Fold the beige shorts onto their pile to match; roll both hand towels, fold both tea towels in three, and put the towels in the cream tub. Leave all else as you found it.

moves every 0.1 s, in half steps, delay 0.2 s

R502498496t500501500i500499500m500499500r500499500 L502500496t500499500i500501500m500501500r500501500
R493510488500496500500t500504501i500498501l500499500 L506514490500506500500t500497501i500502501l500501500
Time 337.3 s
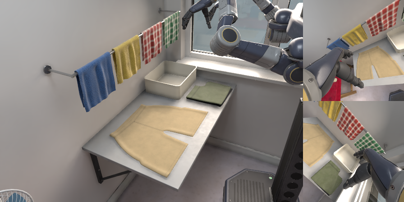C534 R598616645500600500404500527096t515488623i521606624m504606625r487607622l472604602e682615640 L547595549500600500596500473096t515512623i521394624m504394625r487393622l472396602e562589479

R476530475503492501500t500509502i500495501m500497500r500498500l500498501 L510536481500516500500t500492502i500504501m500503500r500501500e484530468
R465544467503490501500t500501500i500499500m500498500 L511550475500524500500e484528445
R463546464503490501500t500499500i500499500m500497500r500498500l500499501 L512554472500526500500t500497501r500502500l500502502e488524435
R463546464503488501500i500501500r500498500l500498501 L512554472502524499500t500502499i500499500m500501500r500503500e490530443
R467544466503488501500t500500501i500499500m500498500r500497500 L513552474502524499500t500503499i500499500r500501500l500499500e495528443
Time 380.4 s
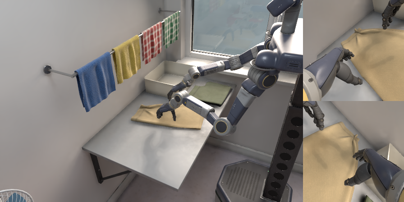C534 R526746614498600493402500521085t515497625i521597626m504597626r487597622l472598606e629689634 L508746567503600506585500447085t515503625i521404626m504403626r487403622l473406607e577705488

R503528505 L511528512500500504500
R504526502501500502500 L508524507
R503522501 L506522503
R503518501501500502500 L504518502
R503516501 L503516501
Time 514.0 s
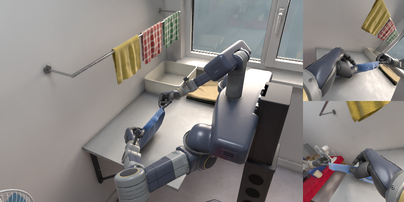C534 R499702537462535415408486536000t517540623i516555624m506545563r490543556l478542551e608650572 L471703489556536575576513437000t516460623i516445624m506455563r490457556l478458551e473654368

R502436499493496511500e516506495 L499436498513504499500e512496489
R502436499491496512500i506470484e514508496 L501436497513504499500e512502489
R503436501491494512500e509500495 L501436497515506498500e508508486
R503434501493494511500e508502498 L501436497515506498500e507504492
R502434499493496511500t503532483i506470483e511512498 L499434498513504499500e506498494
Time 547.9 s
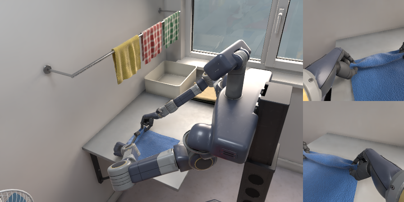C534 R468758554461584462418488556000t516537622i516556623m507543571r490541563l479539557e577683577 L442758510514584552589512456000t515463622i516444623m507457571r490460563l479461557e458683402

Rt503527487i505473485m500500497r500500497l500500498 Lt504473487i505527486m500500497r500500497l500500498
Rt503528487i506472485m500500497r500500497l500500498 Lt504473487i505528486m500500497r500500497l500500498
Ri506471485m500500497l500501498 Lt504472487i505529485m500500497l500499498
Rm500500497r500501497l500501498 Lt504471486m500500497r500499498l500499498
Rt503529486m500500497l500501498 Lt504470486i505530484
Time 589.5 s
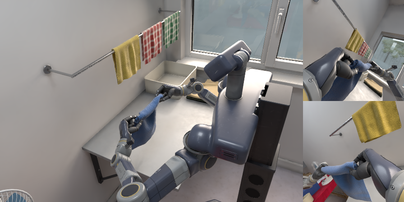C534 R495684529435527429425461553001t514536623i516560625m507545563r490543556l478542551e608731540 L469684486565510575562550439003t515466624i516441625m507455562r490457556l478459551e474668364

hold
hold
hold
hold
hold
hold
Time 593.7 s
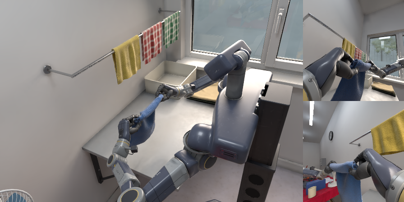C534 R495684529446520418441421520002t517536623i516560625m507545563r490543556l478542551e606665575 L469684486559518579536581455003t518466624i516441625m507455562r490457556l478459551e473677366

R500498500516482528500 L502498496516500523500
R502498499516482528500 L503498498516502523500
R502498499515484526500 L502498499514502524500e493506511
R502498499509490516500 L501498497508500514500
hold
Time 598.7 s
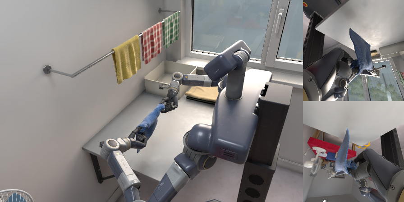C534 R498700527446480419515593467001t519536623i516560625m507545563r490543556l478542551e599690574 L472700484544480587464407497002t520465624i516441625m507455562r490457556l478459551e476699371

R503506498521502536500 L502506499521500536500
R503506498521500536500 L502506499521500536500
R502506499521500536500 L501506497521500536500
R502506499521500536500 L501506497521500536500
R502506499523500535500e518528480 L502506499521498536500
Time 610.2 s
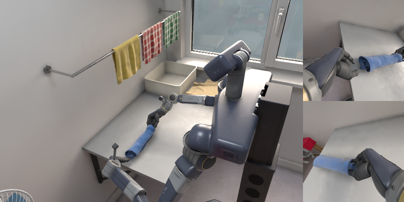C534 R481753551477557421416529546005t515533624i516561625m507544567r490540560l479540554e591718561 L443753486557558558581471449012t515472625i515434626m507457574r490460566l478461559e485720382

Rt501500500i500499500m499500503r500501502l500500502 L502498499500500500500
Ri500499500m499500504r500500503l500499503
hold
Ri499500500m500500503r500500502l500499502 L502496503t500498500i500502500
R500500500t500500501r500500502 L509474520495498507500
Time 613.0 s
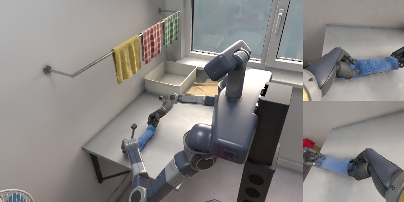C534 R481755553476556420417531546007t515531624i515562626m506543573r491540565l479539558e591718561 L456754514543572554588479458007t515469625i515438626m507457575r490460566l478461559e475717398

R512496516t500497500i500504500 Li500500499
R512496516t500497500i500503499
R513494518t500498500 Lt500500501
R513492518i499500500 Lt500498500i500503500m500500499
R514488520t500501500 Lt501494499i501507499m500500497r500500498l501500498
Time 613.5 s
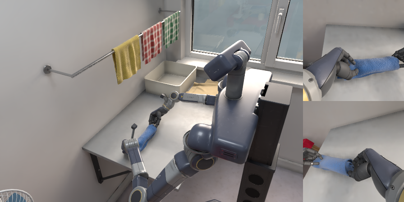C534 R484755558476556420417531546013t515527625i515567626m506544574r491540566l479539559e593717561 L456754514543572554588479458007t515469624i515438625m507457575r490460566l478461559e475717398

R514486520 Lt501490497i501511497r500500497
R509490511i500499500 Lm500500497r500500497l501499497
R504496502 Lt500496499i500503499m500500497r500500497
Lt500501500i500498501m500500497r500500497l500500498
Lt499503501i499496502m500500497r500500497l500500498
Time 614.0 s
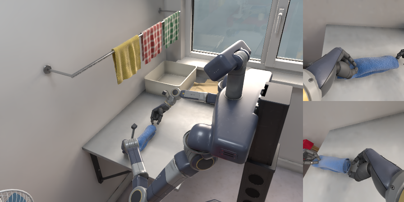C534 R487752563476556420417531546013t515527625i515567626m506543574r491540566l479539559e594715562 L456754514543572554588479458000t516462622i517447623m507457572r490460563l479461557e475717398

Lt499504501r500499498l500499498
Li499497501r500499500l500499500
Lt500502501m500500501r500499502l500500502
R501496497 L502496499i500497501m499500502
R501486497e496488500 L502486499t500501501m499500503r500500502l500501502e499486503
R502470499e496472500 L501472497r500501502e499472503
R502458499e496462500 L501460497m500500502l500500502e498460501
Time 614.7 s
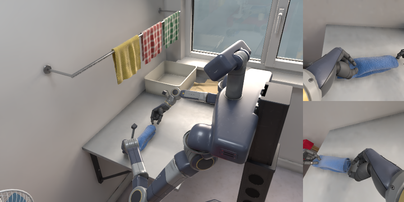C534 R487752563476556420417531546013t515527625i515567626m506543574r491540566l479539559e594715562 L456754514543572554588479458001t515466624i516443624m507456569r491459562l479460556e475717398

R502448499e498456504 L501450497t500503500i499496500m500500502r499500502l500500502e497454502
R501446497e498454504 L502446499m500500502r500500502e495454503
R501454497e497458502 L502454499t500502500m500500502r500500502e498458504
R501462497e496460500 L502462499m500500502l501500501e499460503
R501462497e496460500 L501460497m500500501e499460503
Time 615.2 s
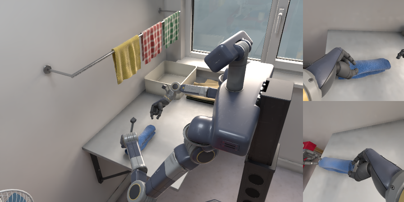C534 R487740563476556420417531546013t515527625i515567626m506543574r491540566l479539559e594705562 L456742514543572554588479458006t515468624i516439625m506456573r490460565l478460559e475707398

R501460497e496460500 L501460497e499460503
R502458499e496460500 L501460497e499460503
R502460499e496460500 L502460499e499460503
R501466497e496462500 L502466499e501462502
R502480496e495472499 L501480497e501472502
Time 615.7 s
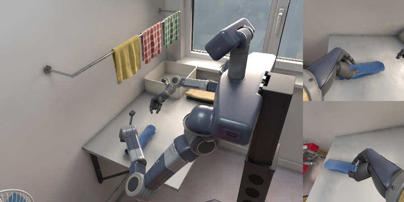C534 R487729563476556420417531546013t515527625i515567626m506543574r491540566l479539559e594694562 L456731514543572554588479458007t515469624i516438625m506456574r490460566l479461559e475695398

Re496488500
hold
L502498499
hold
hold
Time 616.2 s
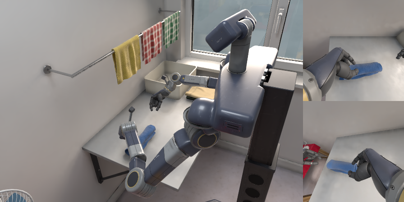C534 R487725563477556420417531546013t515527625i515567626m506543574r491540566l479539559e594688562 L456727514543572554588479458007t515469624i516438625m506456574r490460566l479461559e475690398

Rt500499500i500501500m500500501
Rt500492501i500510501m499501508r499500503l500499501
Rt500478502i500523502m498509530r499501523l501497512
Rt500468500i502531500m497536547r497523549l499507536
Rt500470497i503526497m497558540r496550551l495537547
Rt500481496i506516496m500552519r498562530l491565529
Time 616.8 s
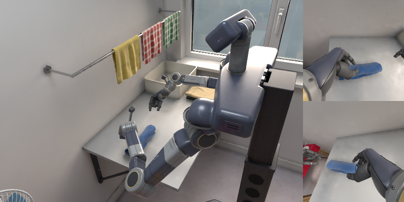C534 R487725563476556420417531546037t515513627i515584628m505546595r490538581l480536567e594688562 L456726514543572554588479458007t515469624i516438625m506456574r490460566l479461559e475690398

Rm501527503r500545507l494555506
Ri503503499m501511499l498530493
Rr500508498l500510495
Rr500503499
hold
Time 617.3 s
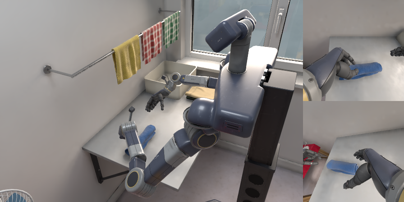C534 R487725563476556420417531546096t515488623i521606624m504605625r487605622l472602603e594688562 L456726514543572554588479458007t515469624i516438625m506456574r490460566l479461559e475690398

hold
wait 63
R496498493505502485500 L487492478501490458500e504506500
R492498486510506473500 L476486458504480415500e507506496
R489500481511506471500 L475482452506476399500e504504500
R490502478510506469500 L478482455507476397500e504506507
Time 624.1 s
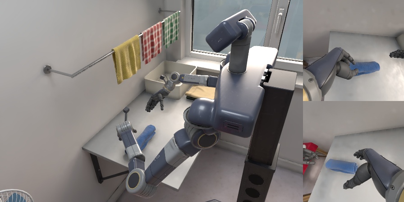C534 R486725562480559422420536548096t515488623i521606624m504606625r487607622l472604602e593686564 L455725511555561557584460463007t515469624i516438625m506456574r490460566l479461559e476690398

R490502478511508468500 L486482460506476395500e505510513
R488502479511508468500 L492484463503476397500
R487504478510508469500 L501486465487474401500
R486504476510508469500 L506484466467474408500
R486506476510506469500 L509484467458476411500
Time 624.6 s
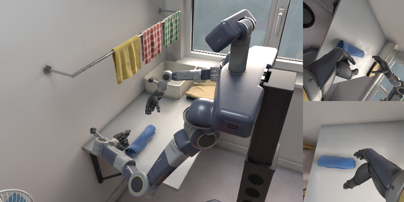C534 R483727557494571430437552558096t515488623i521606624m504606625r487607622l472604602e584674572 L451718501566493575519405474007t515469624i516438625m506456574r490460566l479461559e478693399

R485506474512506470500t500501501i500499501m500498500r500499500l500499501 L511484471456476412500
R485508470518508483500m500499501 L509482472455476410500
R484508468523506496500i500498501m500498500r500498500 L506480474457476409500
R482512462524504502500r500499500e465498492 L499474475467476411500
R479516456525504504500t500502501m500498500r500499500l500499501 L493466476475474413500
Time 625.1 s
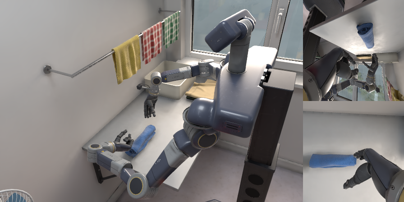C534 R479729551507580440455556570096t515489623i521605624m504605625r487606622l472604603e568665574 L451713494531483594439421506007t515469624i516438625m506456574r490460566l479461559e478691396

R477518453525506504500i500499500r500499500 L487462478479472413500
R476518454525506504500i500498500m500498500r500498500l500499501 L485458479482472413500
R476518454524504502500t500506501i500498500m500499500 L487464482482472413500
R477518456524504502500t500501500m500498500r500498500 L491472484482470413500
R480518461525506504500l500499500 L495486484479468415500
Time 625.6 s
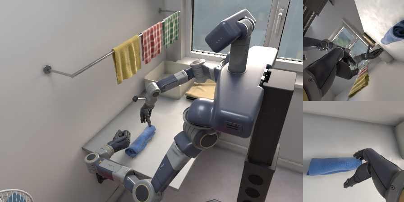C534 R473735539502592461457536583096t515491624i521602625m504603625r487603622l472602603e556664570 L446704488494495600400495494007t515469624i516438625m506456574r490460566l479461559e482695392

R483516463525506504500t500499500i500499500m500498500r500498500 L501498486475466417500
R487512470524506505500r500499500 L503504489473466418500
R491508480523504503500 L504508491473466418500
R494506490515492503500 L502508492473464418500
R499504494506478506500 L500504493473464418500
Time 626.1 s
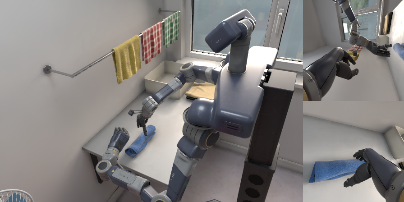C534 R467739531497599484461514591093t515493624i521600625m504601625r488601622l473597606e541664562 L444704484472532591433562458007t515469624i516438625m506456574r490460566l479461559e498702383

R501500497500474507500 L499500494483460422500e517480453
R500500500500474507500 L499496494493454428500
R500500500501474506500 L497494495498454437500
R501500497500478504500e519502512 L495494496498458445500
R499500498500480504500 L496496498499462450500
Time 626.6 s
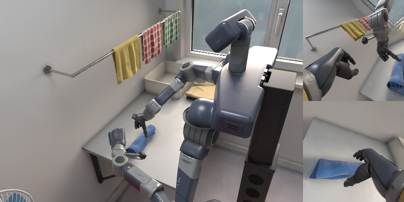C534 R466740530495599488443507582092t515493625i521600625m504601625r488601622l473597606e541663562 L444706481478564573510576436007t515469624i516438625m506456574r490460566l479461559e506699371

R500500500500482504500 L497494499499466454500
R500500500500482504500 L497494502500468456500e387346485
R502500499500482504500 L497494502499468462500
R503500501500480504500 L500496507498466492500
R503500501500476504500 L505498513498464524500e473518537
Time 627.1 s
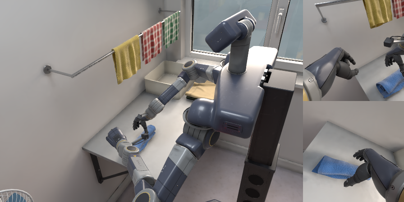C534 R465741529493599487428504569092t515493625i521600625m504601625r488601622l473597606e545662565 L443705481487573566562559447007t515469624i516438625m506456574r490460566l479461559e486669359

R502500499500474507500 L510498522497464539500e486568547
R502500499500474507500 L512496528497464543500e487584565
R502506499500482504500 L509496527497462543500
R502510499501494502500 L508496521499464542500t500504500i499496500
R501518497502500499500 L507492508506478543500t500506500i499494500e509556548
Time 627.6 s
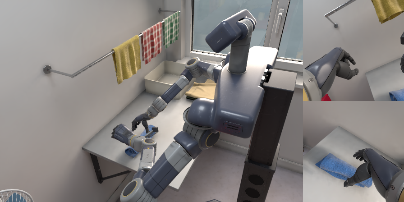C534 R465741529492599486414500551092t515493625i521600625m504601625r488601622l473597606e549660568 L443704486448566555560573468007t515469624i516438625m506456574r490460566l479461559e477671370

R501524497 L507488496515496547500t500503500i499496500e504520519
R501528497502500499500 L506478487517506550500t500508500i500492500
R501532497 L509470483517508550500t500503500i500497500
R502538499502500499500 L509462479518508547500t500510500i500490500
R502542499 L508456474518508547500t500503500i500497500
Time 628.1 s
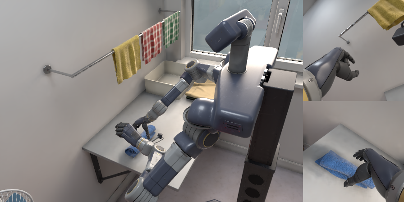C534 R465748528492599487413500550092t515493625i521600625m504600625r488601622l473597606e549663567 L443699486421531553525595482018t515476624i515430625m506456574r490460566l479461559e478683381

R502544499502500499500 L509448467517508550500t500510500i500490500
R502542499 L509446464516508548500t500510500i500491500
R502526499 L507466475511504531500
L502488492i500496500
L503496501
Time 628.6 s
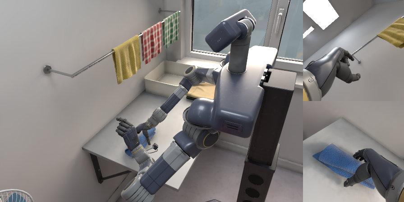C534 R465759528494599488413501550092t515493625i521600625m504600625r488601622l473597606e547670563 L445685478422486560480598497036t515488624i515418625m506456574r490460566l479461559e475679380

hold
hold
hold
Rt500507500i500491500m500492500r500493500l500492503
Rt500511500i500487500m500488500r500488500l500488503
Rt500510500i500488500m500488500r500488500l500487502
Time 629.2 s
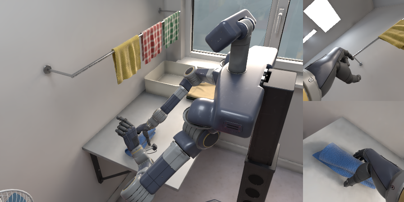C534 R465760528493599488413500550092t515493625i521600625m504600625r488601622l473597606e547671563 L445684478422484560479598498040t514491624i515416625m506456574r490460566l479461559e475679380

Rt500509499i500487500m500488500r500488500l499498500
Rt500510499i500494500m500490500r500490500
Rt500509500i500495500m500495500r500495500l500499499
Rt500505500i500498500m500497500r500496500
Rt500501500r500494500l500493500
